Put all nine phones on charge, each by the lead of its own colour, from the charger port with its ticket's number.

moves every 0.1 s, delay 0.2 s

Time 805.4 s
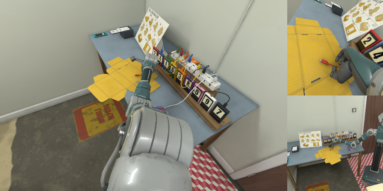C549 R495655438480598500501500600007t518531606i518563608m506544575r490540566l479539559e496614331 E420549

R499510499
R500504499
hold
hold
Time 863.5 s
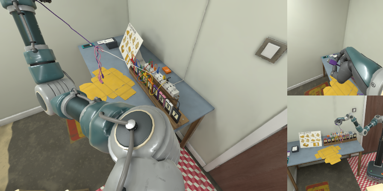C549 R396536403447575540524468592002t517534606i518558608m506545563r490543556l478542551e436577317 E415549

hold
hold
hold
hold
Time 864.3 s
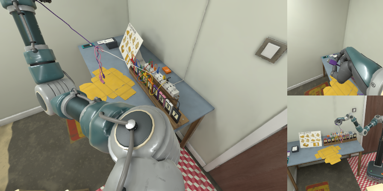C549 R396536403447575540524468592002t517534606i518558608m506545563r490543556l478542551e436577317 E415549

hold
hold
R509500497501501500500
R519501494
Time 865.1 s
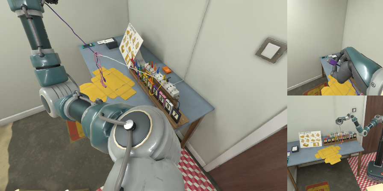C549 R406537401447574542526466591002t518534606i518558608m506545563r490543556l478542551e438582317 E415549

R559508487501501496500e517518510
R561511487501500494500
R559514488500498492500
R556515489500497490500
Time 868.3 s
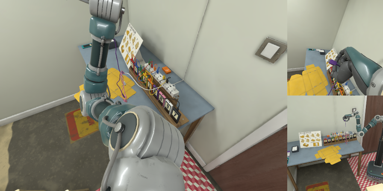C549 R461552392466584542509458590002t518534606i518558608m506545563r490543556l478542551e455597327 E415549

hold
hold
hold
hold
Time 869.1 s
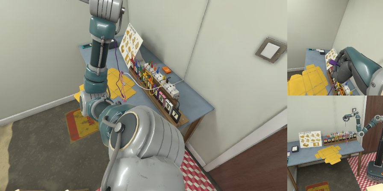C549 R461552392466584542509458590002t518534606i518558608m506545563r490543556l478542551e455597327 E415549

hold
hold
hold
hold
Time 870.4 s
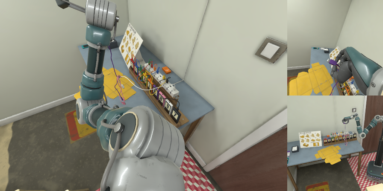C549 R450563392460586533504465594002t518534606i518558608m506545563r490543556l478542551e453604318 E415549

R535551493492490499500
R546547491494492498500
R549545491495493498500
R549545491496494498500
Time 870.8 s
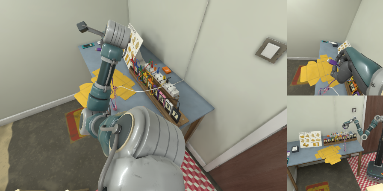C549 R458586389456588516489477597002t517534606i518558608m506545563r490543556l478542551e458612313 E415549

R548546491497495498500
R547547491497496498500
R546549491497496498500
R543551490497496498500
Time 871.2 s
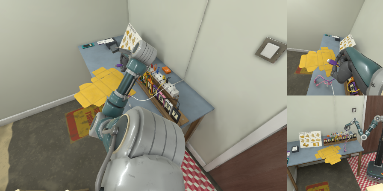C549 R475603386457590508481482596002t517534606i518558608m506545563r490543556l478542551e465618312 E415549

R540553488497496497500
R533555484497496497500e518516483
R526557480497495497500e514515478
R516558476497494496500e510515472
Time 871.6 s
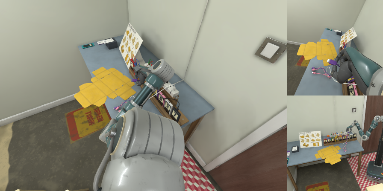C549 R495627382460592501473487596002t517534606i518558608m506545563r490543556l478542551e476627305 E415549

R509559472496494495500e507514467
R501559469496495495500e501512463
R495557467497496495500e496508460
R489555466498498495500e489504456
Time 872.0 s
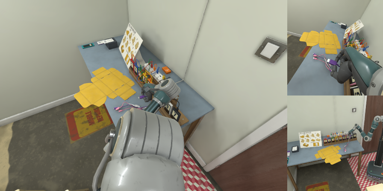C549 R501649373464593494466492594002t517534606i518558608m506545563r490543556l478542551e478632296 E415549

R485552465499501494500t502520489i505479485e477497460
R481547467500503494500e461487473
R480542470501503494500e453480487
R482536476500503495500e459479497
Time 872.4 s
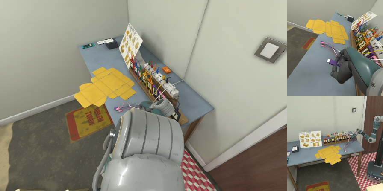C549 R497675358472596491464499593002t516534606i518558608m506545563r490543556l478542551e469632276 E415549

R487531481500502497500e469481504
R492524489500501498500e481487509
R496519494e492494507
R499510498
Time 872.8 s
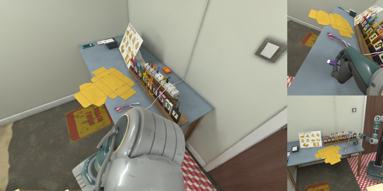C549 R490690349477597492467500594002t515534606i518558608m506545563r490543556l478542551e456624276 E415549

R500503498
hold
hold
hold
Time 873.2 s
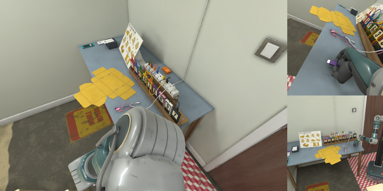C549 R489693348478597492467500594002t515534606i518558608m506545563r490543556l478542551e455624276 E415549

hold
R500500500
hold
R501499500
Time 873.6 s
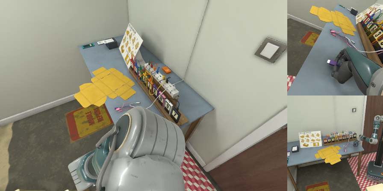C549 R489693348478597492467500594002t515534606i518558608m506545563r490543556l478542551e455624276 E415549

R501499500
hold
hold
R501504499
R501508499
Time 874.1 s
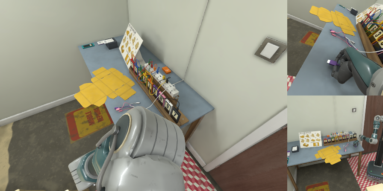C549 R489693348477597492467500594002t515534606i518558608m506545563r490543556l478542551e455624277 E415549

R501510499
R500509499
R501506499
Rt506520489
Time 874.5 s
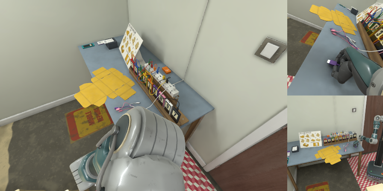C549 R489696348477597492467500594002t515534606i518558608m506545563r490543556l478542551e457624277 E415549

hold
hold
hold
Rt501510495i502489494
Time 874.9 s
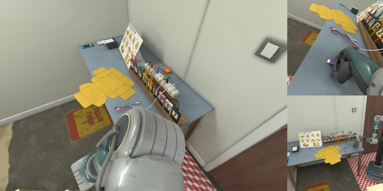C549 R489698348477597492467500594002t517534606i518558608m506545563r490543556l478542551e457625276 E415549

Rt499500500i500499500
Rt500499500i500501500
Rt500498499
Rt500498499i500501499
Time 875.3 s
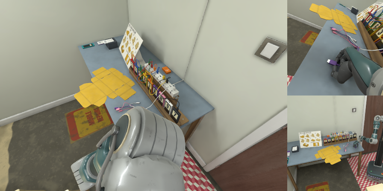C549 R489698348477597492467500594004t516533606i518560609m506545563r490543556l478542551e457625276 E415549

Rt500497500i500501499
Rt500491502i499509499m500499504r500499502l500499503
Rt500491501i499510500m500498507r500498506
Rt500495500i499507500m500498507r500499505l501498506
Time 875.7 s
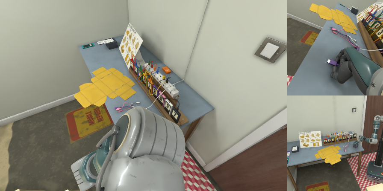C549 R489698348477597492467500594007t516531606i518561608m506545563r490543556l478542551e457625276 E415549

Rt501500499i500502500m500500506l500499503
R500492499m500501505r500500502l500500503
R500481499i500499500r500500502l500500502e493495502
R500472499r500500502e491494503
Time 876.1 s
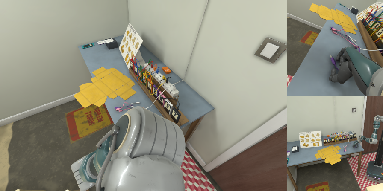C549 R489698348477597492467500594018t517523606i517570608m506543572r490541562l478540556e457625276 E415549

R501470499r500500502e491494503
R501477499l501500501
R501488499
Rr500499501
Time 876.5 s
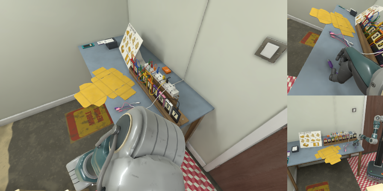C549 R489687348478597492467500594017t517524606i517569608m506543574r490541564l478540558e453622277 E415549

Rl500499501
Rr500499501
R501492499t500505500i500495500
R501480499
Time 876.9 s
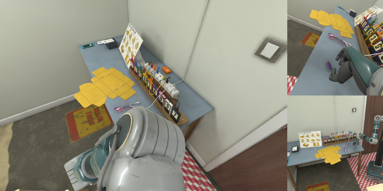C549 R489685348478597492467500594017t517524606i517569608m506543574r490540566l479539559e453622277 E415549

R500465499i501495500e492494504
R500454499e490491508
R501444500t500501500e491491511
R501438499t500502500i500499500e493492514
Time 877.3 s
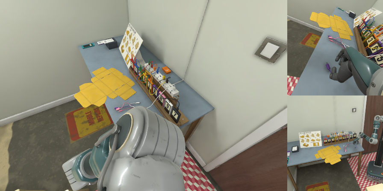C549 R489678348478597492467500594011t517528606i517565608m506543574r490540566l479539560e451621277 E415549

R501436499t500499500i500498499e494493518
R500438499t501505498i501493497m500500498r500501498l500501498e497493522
R501443499t500501500i500498500m500501500r500501500l501500500e500495524
R501450499i499502501m500500501r500500501e502496525
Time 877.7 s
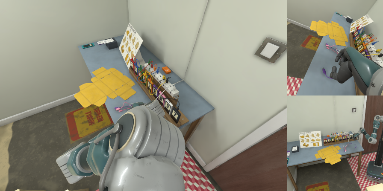C549 R489650348478597492467500594008t517530606i518562607m506543574r490540566l478539560e447616284 E415549

R501460501501500500500l500500501e489477535
R501472501e469443551
R500481499499500501500i500501500e470439548
R500487497e486462529
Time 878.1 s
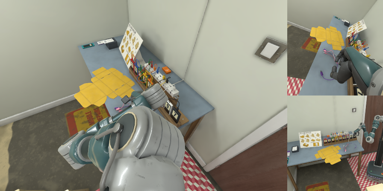C549 R489631349478597493467499594007t517531606i518563608m506543574r490540566l479539560e441605298 E415549

R502491497e497487511
hold
hold
hold
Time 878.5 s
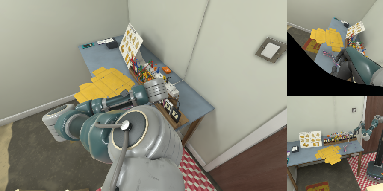C549 R489626348477597492467500595007t517531606i518563608m506543574r490540566l478539560e437595305 E415549

hold
hold
R501500499 B496500498
B486499492
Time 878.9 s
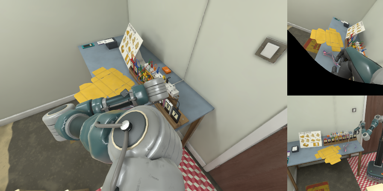C549 R489626348477597492467500594007t517531606i518563608m506543574r490540566l478539560e437595305 E415549

B472497484
B459496476
B448495470
B443495467
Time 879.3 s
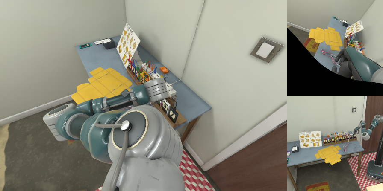C549 R491626348478597492467500594007t517531606i518563608m506543574r490540566l478539560e444595307 E415549

B442495467
B445495469
B452496473
B462496478
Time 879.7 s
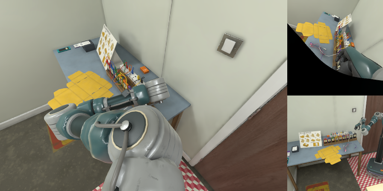C549 R489626348477597492467500594007t517531606i518563608m506543574r490540566l478539560e440595306 E415549

B476498485
B489499493
hold
hold
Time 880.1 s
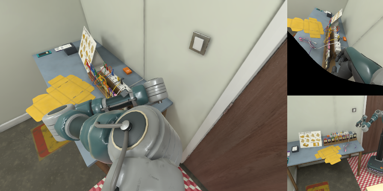C549 R488626348477597492467500594007t517531606i518563608m506543574r490540566l478539560e435595305 E415549

hold
hold
hold
hold
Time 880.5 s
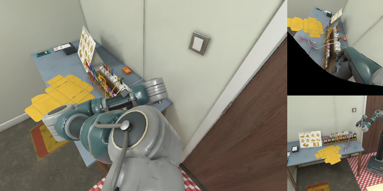C549 R489626348478597492467500594007t517531606i518563608m506543574r490540566l478539560e438595305 E415549

hold
hold
E501500
E516502
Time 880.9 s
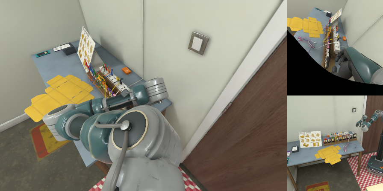C549 R489626348477597492467500594007t517531606i518563608m506543574r490540566l478539560e437595305 E415549

E542507
E568512
E578514
E565512
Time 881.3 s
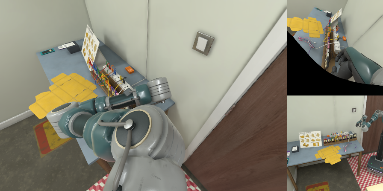C549 R500626349477597494476500597007t517531606i518563608m506543574r490540566l478539560e444595311 E420549

hold
hold
hold
hold
